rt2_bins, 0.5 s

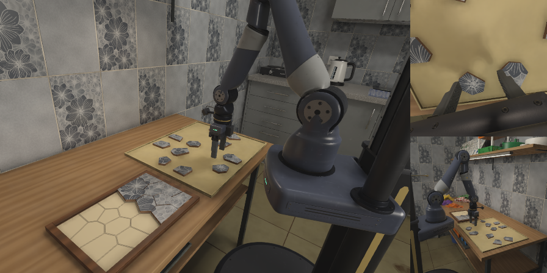R 341 -130 69, 1 1 -100, -27 -96 -1, 69. Base. Camera 277 659 479, 14 -90 -41, -98 -19 8

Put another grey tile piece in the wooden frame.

0 89 81 104 128 128 116 95 128 128 128
